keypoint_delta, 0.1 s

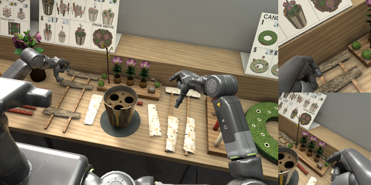R 169 620 596, -38 92 11, -11 -16 98, 72, tips 15 -12 123, 15 105 124, 6 44 75, -10 40 66, -21 39 60. L -324 820 864, 25 97 -4, -26 3 -96, 31, tips 16 -15 107, 16 -79 108, 6 -44 74, -10 -40 66, -21 -40 59. Base. Camera 1796, 4 73 68, 100 -6 0

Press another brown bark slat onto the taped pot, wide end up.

R500500500500502495499500503t500500500i500500500m500500500r500500500l501500499 L514541527493502497490503507t500500500i500500500m500500499r500500500l500500499 B500500500
